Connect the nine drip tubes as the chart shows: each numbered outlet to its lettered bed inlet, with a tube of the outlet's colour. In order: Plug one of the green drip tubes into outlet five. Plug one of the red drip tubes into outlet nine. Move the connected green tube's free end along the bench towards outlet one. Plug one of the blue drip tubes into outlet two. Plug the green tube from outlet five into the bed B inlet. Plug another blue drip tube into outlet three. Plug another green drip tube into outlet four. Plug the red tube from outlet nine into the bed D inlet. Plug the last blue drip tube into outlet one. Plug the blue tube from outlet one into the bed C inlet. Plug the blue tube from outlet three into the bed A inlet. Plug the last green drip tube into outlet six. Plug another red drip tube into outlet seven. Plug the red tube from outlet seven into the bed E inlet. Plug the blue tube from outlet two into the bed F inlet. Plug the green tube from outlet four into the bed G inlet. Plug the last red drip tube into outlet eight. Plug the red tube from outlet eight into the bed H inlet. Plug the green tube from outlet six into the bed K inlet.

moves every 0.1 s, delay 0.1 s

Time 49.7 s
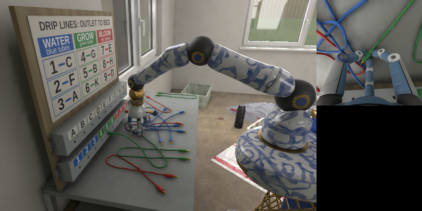C524 R476627463500600500426500433017t500483647i513508647m486509647e535526424

R500504499t500517491i481489487m520488487
Rt500522488i475485482m525485482
Ri478486484m520486485
Ri480486485m515487488
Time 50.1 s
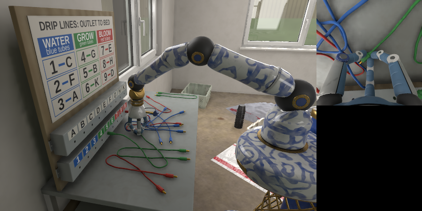C524 R476628463500600500426500433007t500485646i508507644m495507642e535526424

R499501499
R499497499
R500492499
R500487500t500518490i483487487m512488490
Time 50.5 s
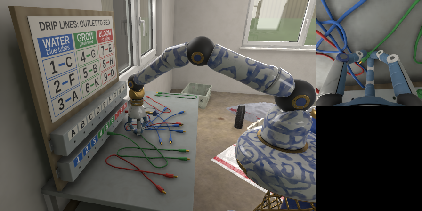C524 R475627463500600500426500433007t500485646i508507644m495507642e535525423

R500487500t500514493i487490491m508491494
R500490500
R500494500
R500497500t500515493
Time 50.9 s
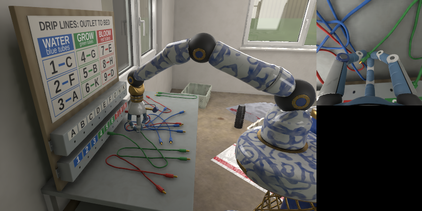C524 R476622463500600500426500433007t500485646i508507644m495507643e536523423

hold
hold
R500491500
R500482499
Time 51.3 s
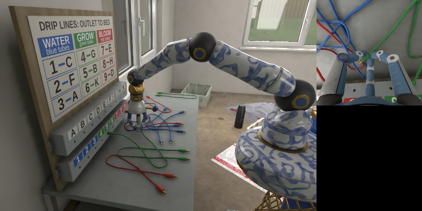C524 R476622463500600500426500433007t500485646i508507644m495507643e537522423

R500479491500497500500
R499481482500494500500
R498480469500490500500
R498479459500486500500
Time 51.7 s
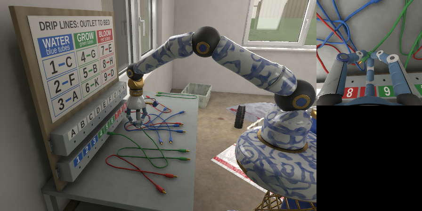C524 R475613458500600500430500428007t500485646i508507644m495507643e539515418

R498484450500482499500
R497490446500478499500
R497497444500476500500e505491474
R497502443499474500500e504494475
